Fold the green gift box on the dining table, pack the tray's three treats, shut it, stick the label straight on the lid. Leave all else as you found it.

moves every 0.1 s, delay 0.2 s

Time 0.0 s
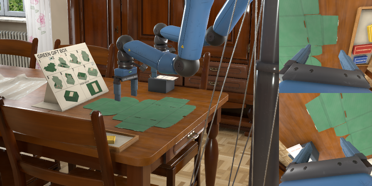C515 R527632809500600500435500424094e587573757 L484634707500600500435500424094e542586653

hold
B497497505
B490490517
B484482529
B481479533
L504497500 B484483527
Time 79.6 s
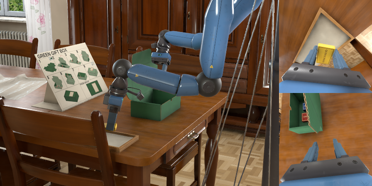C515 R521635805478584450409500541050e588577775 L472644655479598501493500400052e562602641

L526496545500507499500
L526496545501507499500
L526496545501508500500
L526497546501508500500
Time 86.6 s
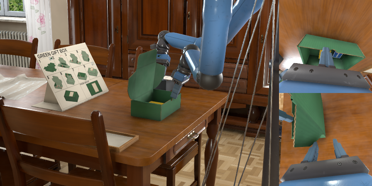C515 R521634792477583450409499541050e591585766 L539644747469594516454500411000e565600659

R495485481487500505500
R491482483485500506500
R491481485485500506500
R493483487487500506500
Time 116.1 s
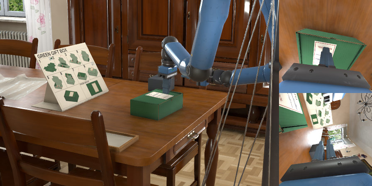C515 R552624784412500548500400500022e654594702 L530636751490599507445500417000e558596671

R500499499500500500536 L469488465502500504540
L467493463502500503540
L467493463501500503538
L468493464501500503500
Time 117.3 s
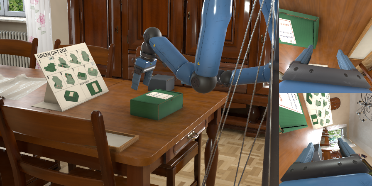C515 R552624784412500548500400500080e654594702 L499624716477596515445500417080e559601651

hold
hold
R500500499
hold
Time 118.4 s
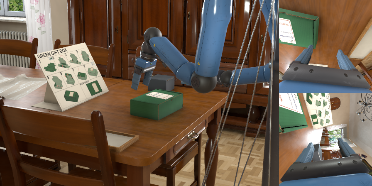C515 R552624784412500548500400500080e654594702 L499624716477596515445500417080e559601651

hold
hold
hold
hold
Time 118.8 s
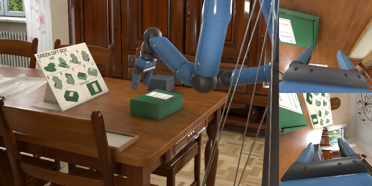C515 R552623784412500548500400500080e654594702 L499623716477596515445500417080e559601651

hold
hold
hold
hold
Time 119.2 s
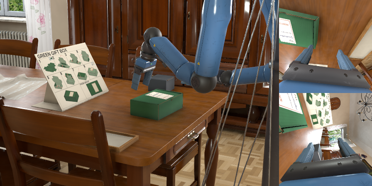C515 R552623784412500548500400500080e654594702 L499624716477596515445500417080e559601651

done
